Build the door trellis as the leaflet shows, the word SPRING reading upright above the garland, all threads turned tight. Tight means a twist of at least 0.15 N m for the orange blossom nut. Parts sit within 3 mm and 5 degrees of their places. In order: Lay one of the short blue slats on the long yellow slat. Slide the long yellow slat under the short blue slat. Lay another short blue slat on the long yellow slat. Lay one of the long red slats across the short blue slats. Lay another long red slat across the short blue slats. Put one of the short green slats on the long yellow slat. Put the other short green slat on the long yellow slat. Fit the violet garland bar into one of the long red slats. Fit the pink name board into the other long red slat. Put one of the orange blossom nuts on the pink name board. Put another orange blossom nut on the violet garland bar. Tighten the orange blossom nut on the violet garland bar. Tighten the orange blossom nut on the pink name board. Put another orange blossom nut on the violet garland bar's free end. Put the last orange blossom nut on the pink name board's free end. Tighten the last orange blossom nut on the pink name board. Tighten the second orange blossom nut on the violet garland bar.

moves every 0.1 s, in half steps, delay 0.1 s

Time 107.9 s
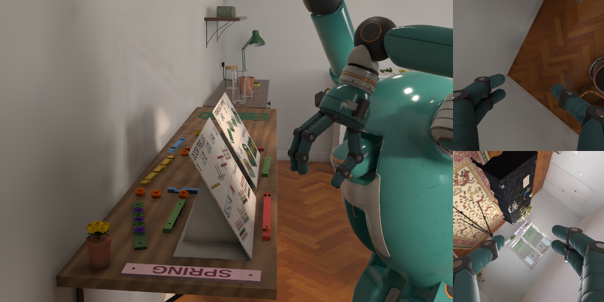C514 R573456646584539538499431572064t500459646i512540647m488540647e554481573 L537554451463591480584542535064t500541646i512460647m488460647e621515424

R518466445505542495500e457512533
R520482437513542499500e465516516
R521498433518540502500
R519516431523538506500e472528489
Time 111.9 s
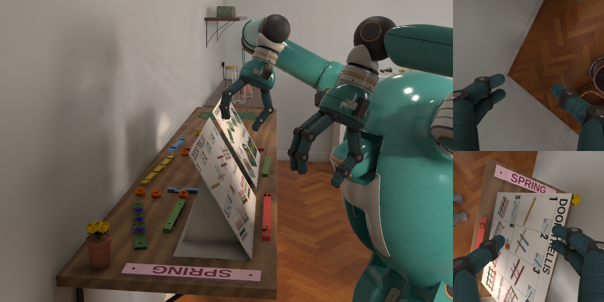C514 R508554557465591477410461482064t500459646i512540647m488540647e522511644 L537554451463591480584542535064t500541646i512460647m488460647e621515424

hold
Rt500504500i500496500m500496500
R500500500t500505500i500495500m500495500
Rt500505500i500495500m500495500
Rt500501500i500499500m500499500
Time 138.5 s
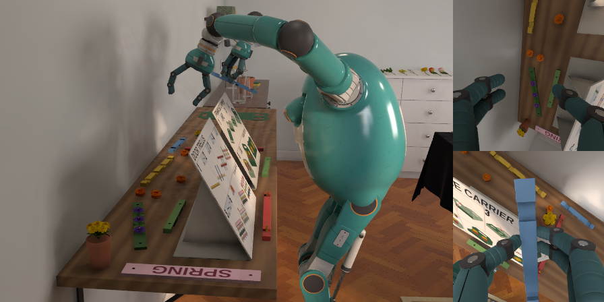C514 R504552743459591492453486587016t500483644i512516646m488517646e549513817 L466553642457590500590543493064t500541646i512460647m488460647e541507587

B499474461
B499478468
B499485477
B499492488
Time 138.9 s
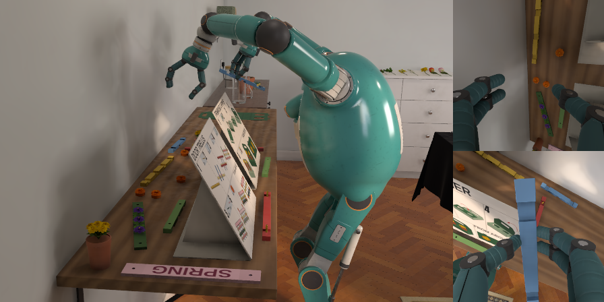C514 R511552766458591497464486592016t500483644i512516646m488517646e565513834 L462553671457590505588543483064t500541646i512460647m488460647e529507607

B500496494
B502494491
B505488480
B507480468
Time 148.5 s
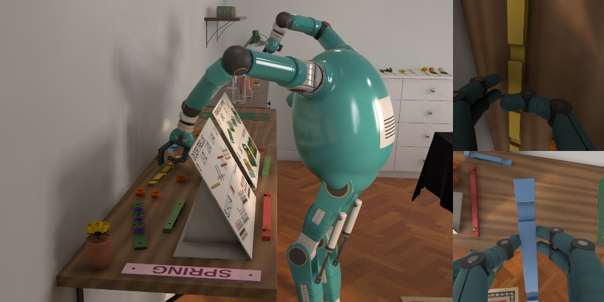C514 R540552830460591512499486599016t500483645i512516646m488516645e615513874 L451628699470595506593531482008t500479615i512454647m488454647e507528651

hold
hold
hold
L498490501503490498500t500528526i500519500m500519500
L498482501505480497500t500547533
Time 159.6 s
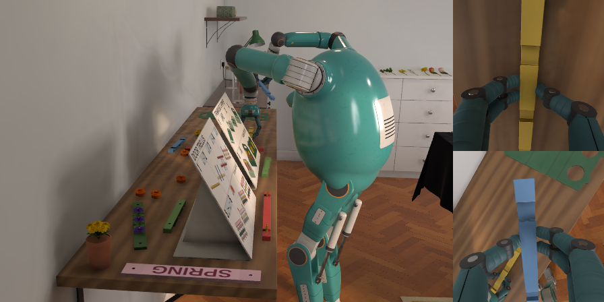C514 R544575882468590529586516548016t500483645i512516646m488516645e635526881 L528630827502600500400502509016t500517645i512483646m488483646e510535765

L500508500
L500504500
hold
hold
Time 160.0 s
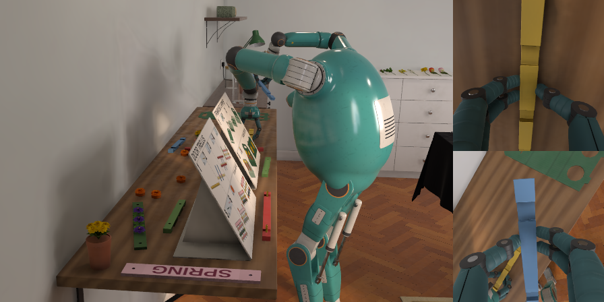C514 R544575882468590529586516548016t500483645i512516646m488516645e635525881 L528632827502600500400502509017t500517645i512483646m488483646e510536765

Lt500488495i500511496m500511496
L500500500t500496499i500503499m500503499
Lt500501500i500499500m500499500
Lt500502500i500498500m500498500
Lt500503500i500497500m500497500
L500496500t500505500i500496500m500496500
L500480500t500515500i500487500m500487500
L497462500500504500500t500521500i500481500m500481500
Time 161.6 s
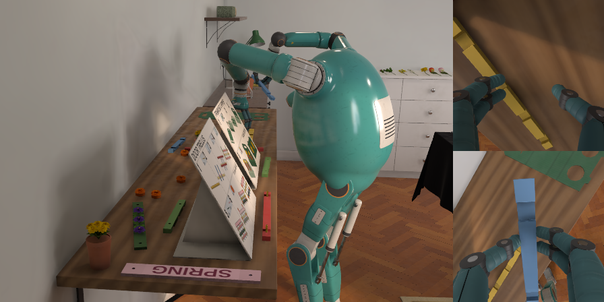C514 R544575882468590529586516548016t500483645i512516646m488516645e635526881 L513620820495600501427496568063t500541645i512461646m488461647e502529755

L451494478496562508500
L450494477496562508500
L450492477496562508500
L450492477494562509500
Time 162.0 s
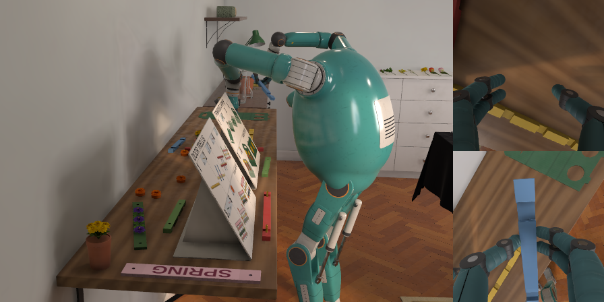C514 R544575882467590529586516548016t500483645i512516646m488516645e635525881 L501619815491600502466495594063t500541645i512461646m488461647e498529748

L451494478494562509500e488492476
L451494478491562509500
L451492478491562509500
L450494477491562509500
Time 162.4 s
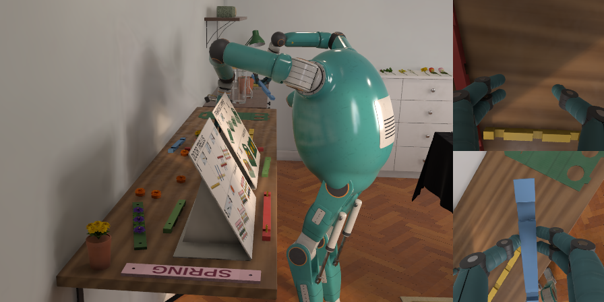C514 R544575882467590529586516548016t500483645i512516646m488516645e635525881 L490617810485599502513500599063t500541645i512461646m488461647e494528742

L450494477491562509500
L451492478490562510500
L449492479490562510500
L450494477489562508500
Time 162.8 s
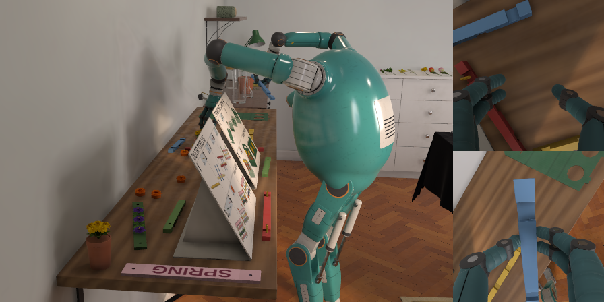C514 R544575882468590529586516548016t500483645i512516646m488516645e635525881 L479615805480598503556509582063t500541645i512461646m488461647e491528736

L450494477487562509500
L451492478487560509500
L451492478485560510500e495494479
L450494477485562510500e495494479
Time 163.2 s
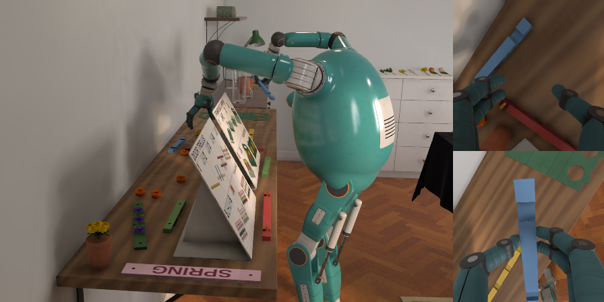C514 R544575882467590529586516548016t500483645i512516646m488516645e635525881 L468614800476597504586519547063t500541645i512461646m488461647e489528730

L450494477485562510500
L451496478484560509500
L455504480484554509500
L463516485487544509500
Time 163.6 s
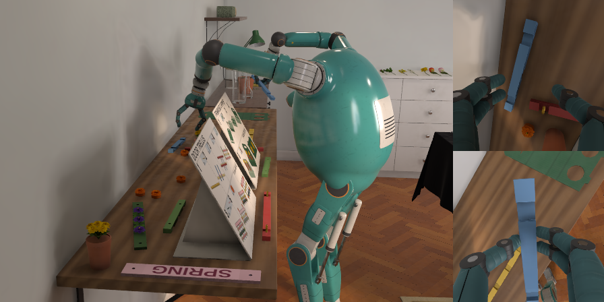C514 R544575882467590529586516548016t500483645i512516646m488516645e635525881 L457613795471596505596529502063t500541645i512461646m488461647e488528725

L478530489492528506500
L492536496497512502500
L497524500
hold
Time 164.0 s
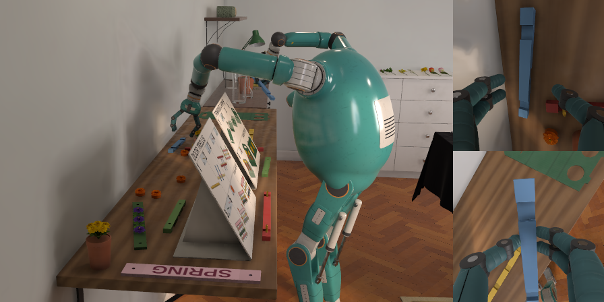C514 R544575882468590529586516548016t500483645i512516646m488516645e635525881 L453619793469595505594531483063t500541645i512461646m488461647e487531724

hold
hold
Lt500491500i500493500m500493500
Lt500485502
Lt500477497
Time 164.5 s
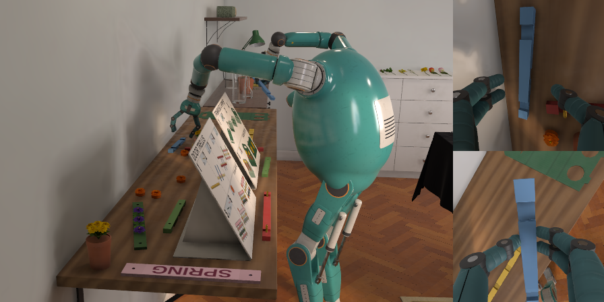C514 R544575882468590529586516548016t500483645i512516646m488516645e635525881 L452619793469595505593531484062t500537645i512458647m488458647e487532725

Lt500471490i500498500m500498500
Lt500472488
Lt500477489
Lt500481491
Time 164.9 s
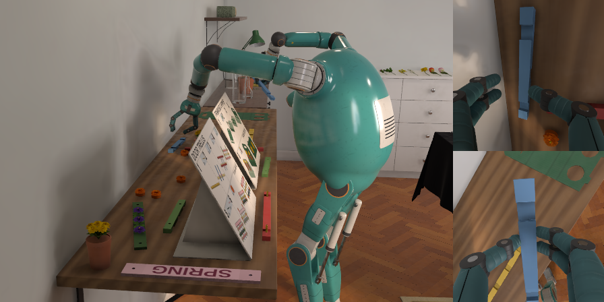C514 R544575882468590529586516548016t500483645i512516646m488516645e635525881 L452619793469595505594531484033t500505636i512454647m488454647e487532725

Lt500483491
Lt500484491
Lt500489493
hold
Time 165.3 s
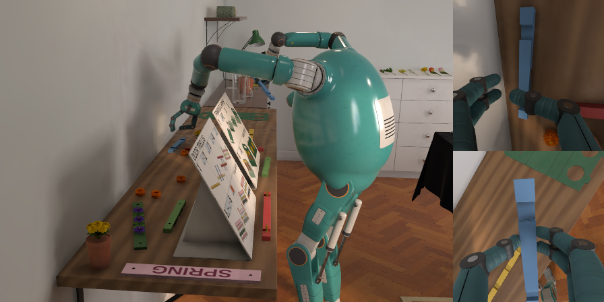C514 R544575882468590529586516548016t500483645i512516646m488516645e635525881 L452619793469595505594531484013t500484626i512454647m488454647e487532725

hold
L500520500t500500498
L500540500t500500496
L499554498499500498500t500501497
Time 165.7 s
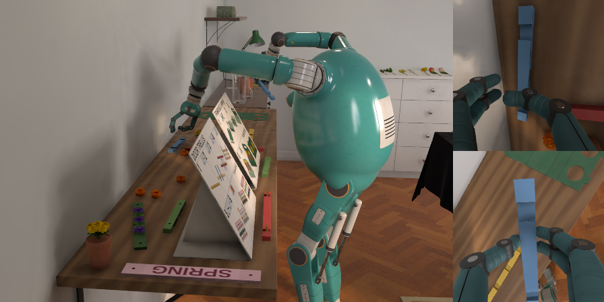C514 R544575882467590529586516548016t500483645i512516646m488516645e635525881 L453622793469595505594531484009t500480622i512454647m488454647e487533725

L497554500t500501497
L500548500t500500497
L503534498t500499496
L515518497t500499496
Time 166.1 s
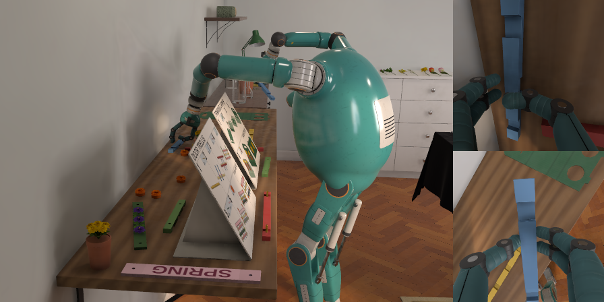C514 R544575882468590529586516548016t500483645i512516646m488516645e635525881 L452633793470595505594531484009t500480617i512454647m488454647e487540727

L527508496
L533500494e500484497
L533496494e500480497
L519482496t500500501
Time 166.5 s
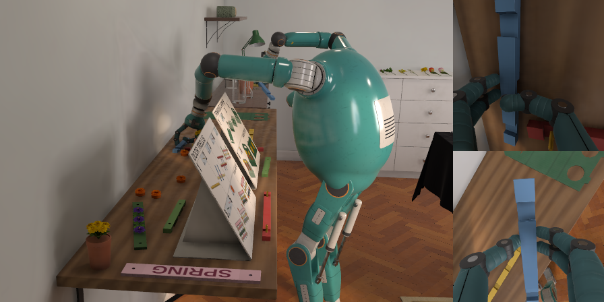C514 R544575882467590529586516548016t500483645i512516646m488516645e635525881 L458634792469595505594531484008t500479614i512454647m488454647e487539727

L506468498
L497460500t500500502
L497464502t500500501
L498478501t500500498
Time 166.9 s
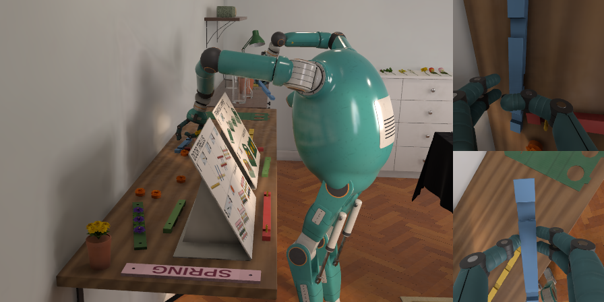C514 R544575882467590529586516548016t500483645i512516646m488516645e635525881 L459628792469595505594531484008t500480616i512454647m488454647e487535725

Lt500500497
hold
hold
L495484496499500496500t500511514i500518500m500518500
L488468489499500488500t500547532
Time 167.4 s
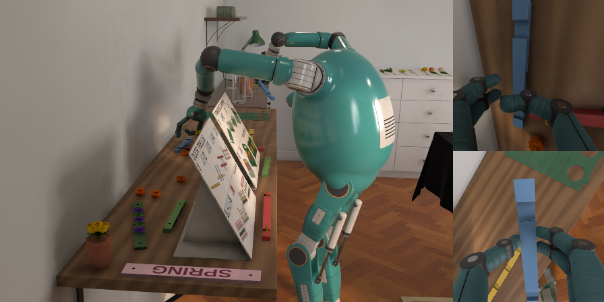C514 R544575882468590529586516548016t500483645i512516646m488516645e635526881 L459626792470595505594531484008t500479613i512454647m488454647e487533725

L475454478497500478500t500544530
L468450468493500469500t500535517i500507500
L468460468493500466500t500516504m500503500
L472482473495500469500t500508501
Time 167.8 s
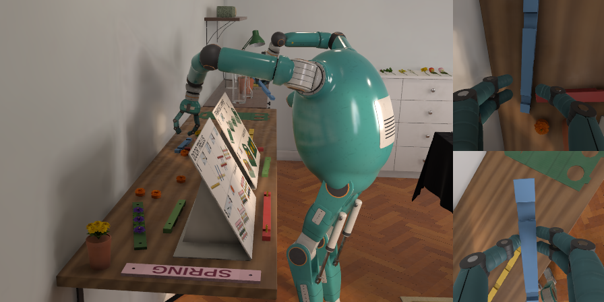C514 R544575882467590529586516548016t500483645i512516646m488516645e635526881 L455617787485599502597515483033t500521645i512471647m488471647e486531720

L484508484497500482500t500503500
L494524495498500494500
L499518498
L500506500500500500500
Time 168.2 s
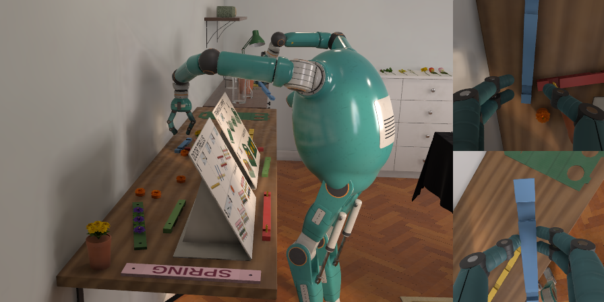C514 R544575882468590529586516548016t500483645i512516646m488516645e635526881 L451617784500600500599500483039t500529646i512473647m488473647e485536721

hold
hold
L500516500
L498536501500502500500
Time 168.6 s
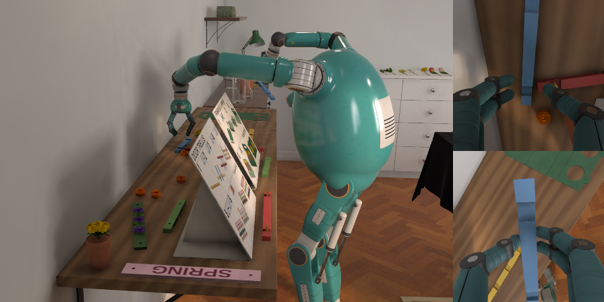C514 R544575882467590529586516548016t500483645i512516646m488516645e635526881 L451618784500600500599500483039t500529646i512473647m488473647e485536721

L497550502
L497556502
L501550502
L500536500
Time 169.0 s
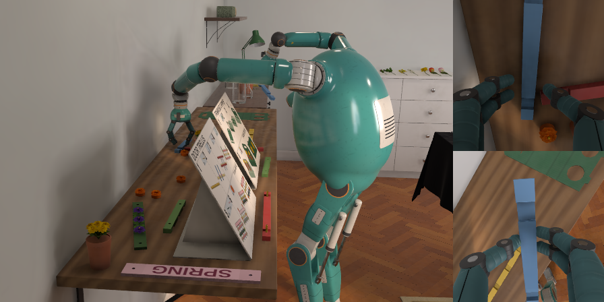C514 R544575882468590529586516548016t500483645i512516646m488516645e635526881 L451629784500600500598500482039t500529646i512473647m488473647e485543723

L500518500
hold
hold
hold
R492512489499494496500 Lt500491500i500509500m500509500
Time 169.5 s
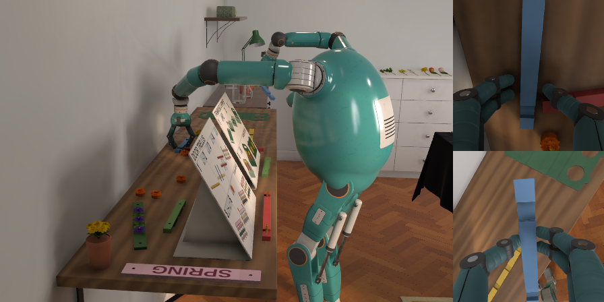C514 R544575882467590529586516548016t500483645i512516646m488516645e635526881 L451632784500600500598500482039t500528646i512473647m488473647e486545724

R484526474500484490500 Lt500487500i500512500m500512500
R476540458500474483500 Lt500493500i500505500m500505500
R468552447500468478500 Lt500488496i500509497m500509497
R464562438498462477500 L497502500t500479491i500517494m500516494
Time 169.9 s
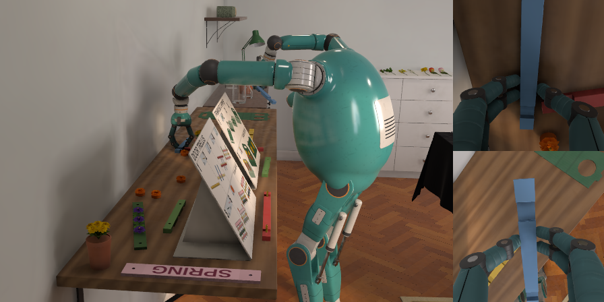C514 R540582875472593524579508560016t500483645i512516646m488516645e629527881 L452632784500600500598500482021t500519646i512481647m488481647e486545724

R461564434497458478500e425520494 Lt500478491i500518494m500517494
R463564433497458478500 Lt500478490i500518494m500518494
R461564434495456479500 Li500517493
R463564436493456480500 Lt500480491m500516494
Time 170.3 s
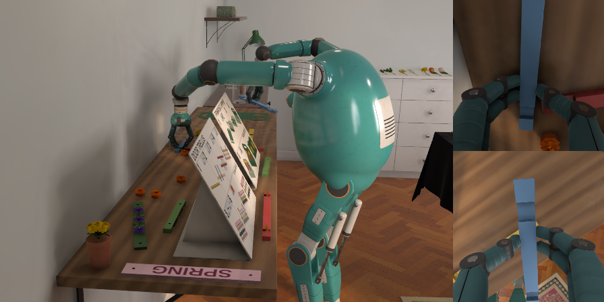C514 R532596861483597515557498582016t500483645i512516646m488516645e612532880 L451632784500600500598500482016t500516645i512483646m488483646e485546724

R461566434493456480500 L500498500t500481491i500516494
R463566433492456481500 L500482500t500482492i500515494m500515494
R464566435491458484500 L503464500e502470496
R471566447491466487500 L513446505503494505500t500483493i500514495m500514495
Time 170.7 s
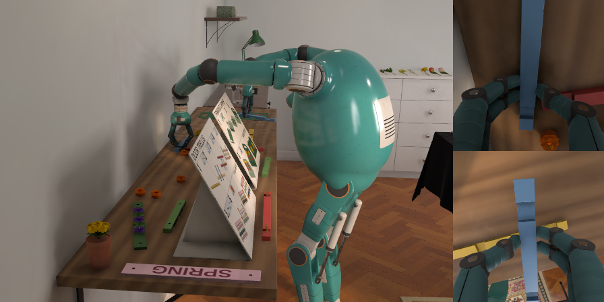C514 R524611846494600505526497597016t500483645i512516646m488516645e595541875 L451630784500600500598500482016t500517645i512483646m488483646e485545723

R479564463493476493500 L528436509510484510500
R489556481495486496500 L549438515516474516500
R496540491499494498500 L568440521524466520500
R499520498 L580452524529460517500t500484493m500513495
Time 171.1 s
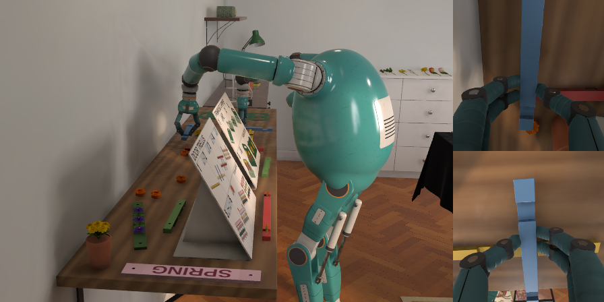C514 R520623839500600500510500599016t500483645i512516646m488516645e586549869 L459617787489599509599511497016t500517645i512483646m488483646e485532717

L587464527532456512500i500513495
L584476527533458506500
L579484526532462500500
L561492518523470498500
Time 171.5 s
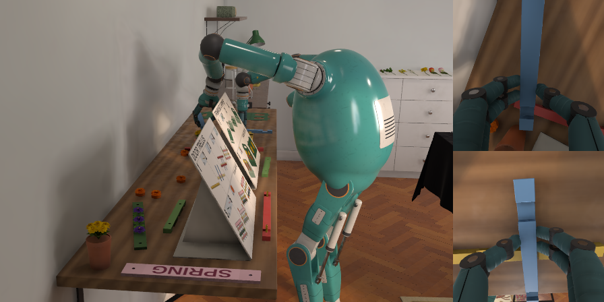C514 R520625839499600500510500600016t500483645i512516646m488516645e586551869 L476609793475593526594516531016t500517645i512483646m488483646e487522711

L542496515516478499500
L521498510509488499500
hold
hold
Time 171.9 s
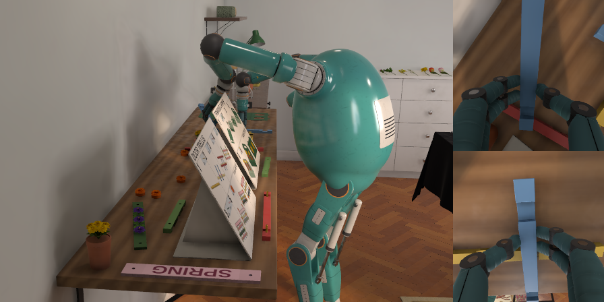C514 R520625839499600500510500599016t500483645i512516646m488516645e586551869 L484608796472590532589512544016t500517645i512483646m488483646e487521712

hold
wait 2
R504502502
R508506504
R509508503
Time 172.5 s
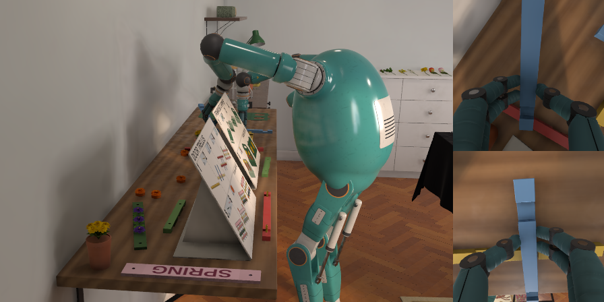C514 R520625839499600500510500599016t500483645i512516646m488516645e586551869 L484608796472590532589512544016t500517645i512483646m488483646e487521712

R509506503
R507506503
R504508502
R503510500
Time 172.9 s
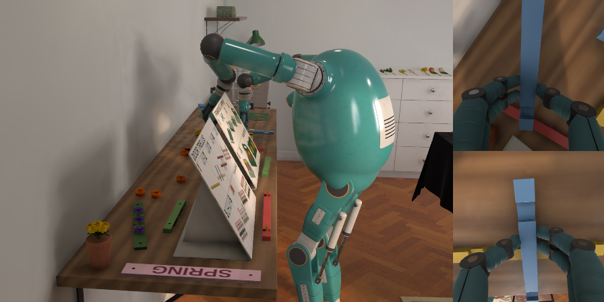C514 R522627840499600500510500599016t500483645i512516646m488516645e587551870 L484608796472590532589512544016t500517645i512483646m488483646e487521712

R500510500
R500510500
R500510500
R500510500
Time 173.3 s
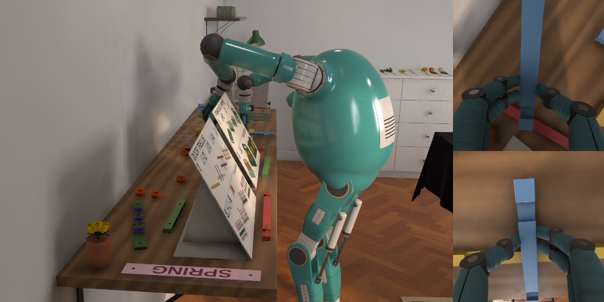C514 R522629840499600500510500599016t500483645i512516646m488516645e587553870 L484608796472590532589512544016t500517645i512483646m488483646e487521712

R500510500
R500510500
R500510500
R500508500
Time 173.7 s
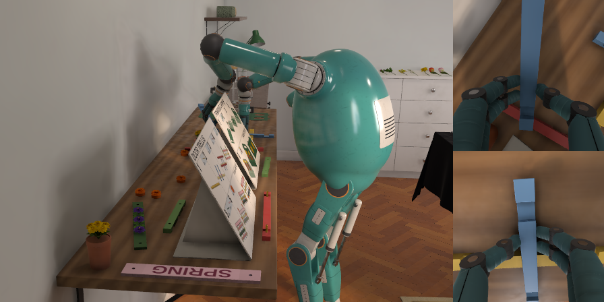C514 R522631840499600500510500599016t500483645i512516646m488516645e587554870 L484608796472590532589512544016t500517645i512483646m488483646e487521712

hold
hold
R500502500t500515495i500487495m500487495 L513490505503494498500
R500500500t500506498i500495498m500495498 L531476510507484493500
Rt500499500i500501500m500501500 L551462518512474486500e508478511
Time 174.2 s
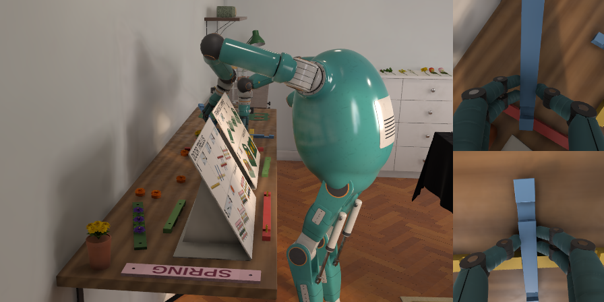C514 R522632840499600500510500599016t500483645i512516646m488516645e587554869 L485607796472590533588511546016t500517645i512483646m488483646e487521712

Rt500498500i500502500m500502500 L569454525513466481500
Rt500497500i500503500m500503500 L582456530511460478500
R500498500t500496500i500503500m500504500 L592464534509456472500
R500482500t500491500i500508500m500508500 L593484535504454471500
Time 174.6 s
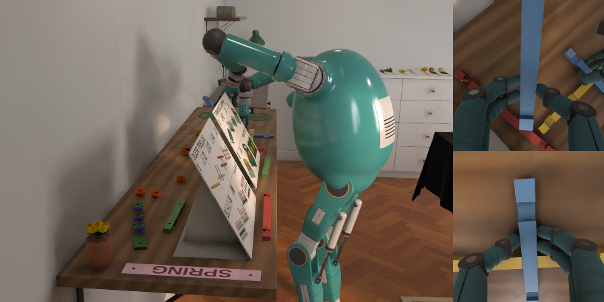C514 R522632840499600500510500599021t500481645i512519646m488519646e587554869 L499598802475591534574495567016t500517645i512483646m488483646e489517717

R501464502501502502500t500491500 L593508535495452469500e521500583
R506448515506508508500t500494500 L587536534487452470500e526514594
R513440532509514516500m500502501 L579556533482456474500e528534595
R522438553511522526500m500501501 L572568530478460476500e530546591
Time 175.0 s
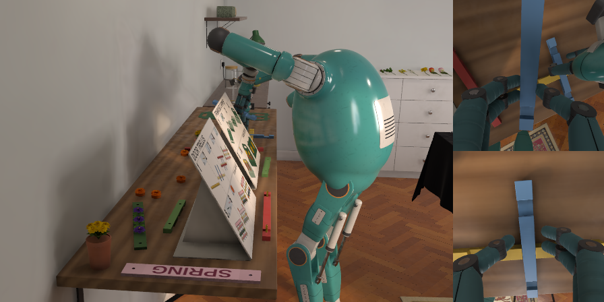C514 R522625841497600502513498599037t500472645i512526646m488526646e589550871 L519600809485596524544484589016t500517645i512483646m488483646e494517734

R530450567513530532500i500501501 L565580527475464478500
R531452573514532537500 L553576524479470483500
R529456570511530536500 L541574517482476488500
R523468550508522529500 L523560508491486494500
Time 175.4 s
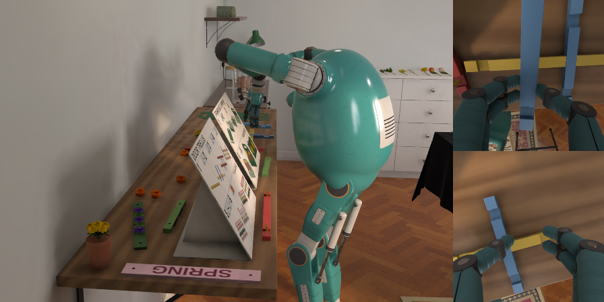C514 R528612855475596515534494594039t500471645i512527647m488527647e607542879 L534616815497600505516496599016t500517645i512483646m488483646e500529753

R514480534507516520500 L507544503
R507490517502508510500 L500524500500500500500
hold
hold
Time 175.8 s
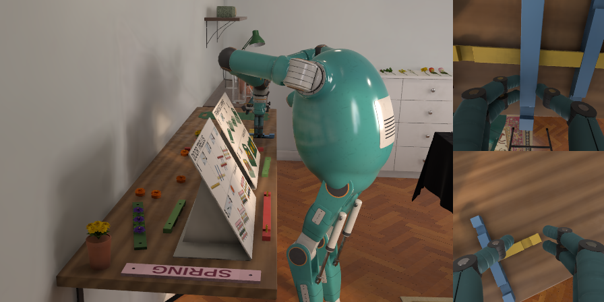C514 R531607864463590523546497589039t500471645i512527647m488527647e618541882 L537626816499600500509500600016t500517645i512483646m488483646e503537757

hold
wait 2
L497504500497500502500
L494508499495500503500
L497510500
